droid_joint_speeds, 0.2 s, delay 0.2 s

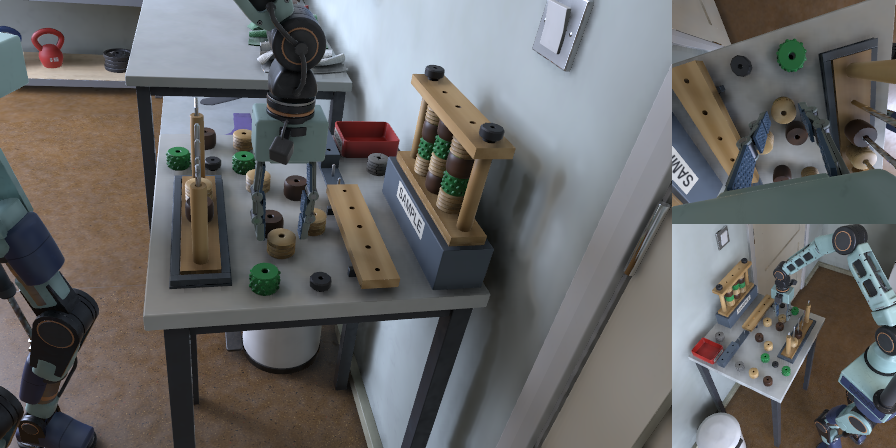R joints 10 51 21 92 -25 42 -90, 569 48 52, 0 0 -100, -92 -39 0, 52. Torso joints 417. Camera 726 -631 541, -9 82 -57, 98 19 11

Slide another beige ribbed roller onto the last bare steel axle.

[0.00, 0.01, 0.00, 0.00, 0.00, -0.01, 0.00, 0.63, 0.000]
